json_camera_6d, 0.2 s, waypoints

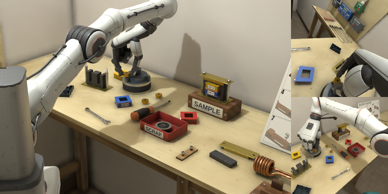R -73 -97 1846, 0 90 44, -98 -10 19, 10, tips 21 43 177, 22 87 179, 9 62 105, -14 57 94, -31 55 84. Base. Camera 799, 1 -90 -43
{"arm": {"position": [-0.073, -0.097, 1.846], "rotation": [-0.217, 0.427, -0.878, -0.976, -0.098, 0.194], "gripper": 0.010, "thumb": [0.021, 0.043, 0.177], "index": [0.022, 0.087, 0.179], "middle": [0.009, 0.062, 0.105], "ring": [-0.014, 0.057, 0.094], "little": [-0.031, 0.055, 0.084]}, "base": [0.000, 0.000, 0.000]}

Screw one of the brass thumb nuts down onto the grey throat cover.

{"arm": {"position": [-0.073, -0.097, 1.846], "rotation": [-0.302, 0.416, -0.858, -0.953, -0.135, 0.270], "gripper": 0.000, "thumb": [0.022, 0.054, 0.174], "index": [0.023, 0.078, 0.176], "middle": [0.009, 0.062, 0.101], "ring": [-0.014, 0.057, 0.090], "little": [-0.030, 0.056, 0.081]}, "base": [0.000, 0.000, 0.000]}
